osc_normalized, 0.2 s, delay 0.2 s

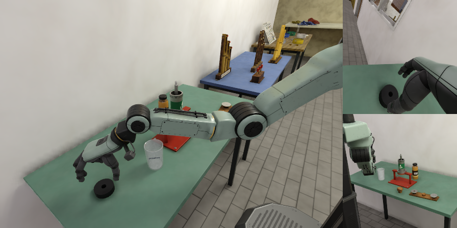R 589 653 897, 10 12 -99, 67 73 16, 90, tips 20 2 149, 31 111 150, 8 111 150, -13 48 80. Camera 94 780 1401, 61 -60 -52, -71 -70 -3

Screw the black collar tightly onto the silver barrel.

[0.000, 0.000, -0.010, 0.000, 0.000, 0.000, -0.57, 0.000, 0.000, 0.000, 0.000, 0.000, 0.000, 0.000, 0.000, 0.000, 0.000, 0.000, 0.000]
